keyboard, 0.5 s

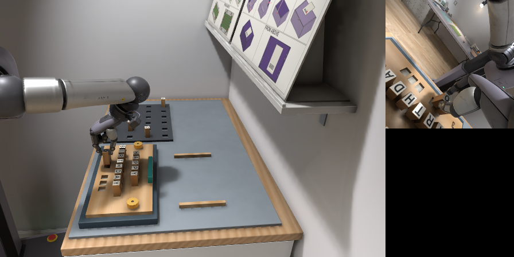R -233 462 725, 0 100 0, -99 0 -11, 6, tips 12 25 105, 13 49 106, 5 38 53, -8 35 47. Base. Camera 552, 1 47 88, 100 -3 0

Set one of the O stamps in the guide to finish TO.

> a1 f11 j1 x6
